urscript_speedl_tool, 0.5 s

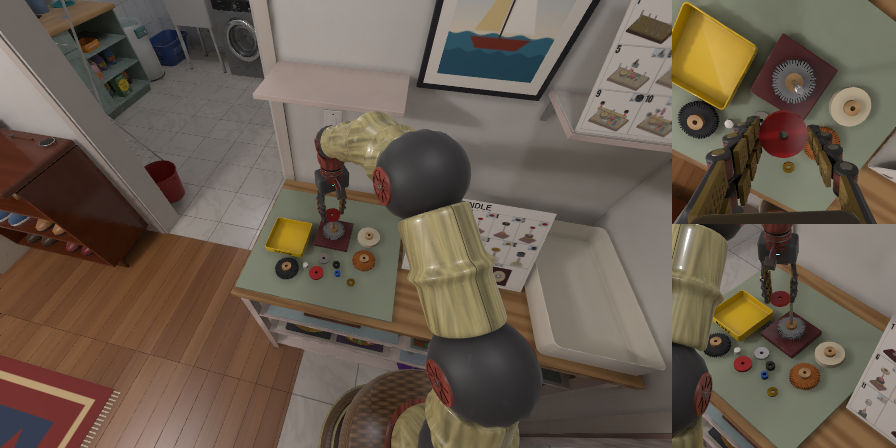R -10 716 593, 0 100 0, 93 0 36, 51. Camera 1769, 0 80 60, 100 0 0

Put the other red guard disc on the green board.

speedl(in_tool([-0.177, -0.087, 0.091, 0.00, 0.00, 0.00]), a=5)
rq_move(174)
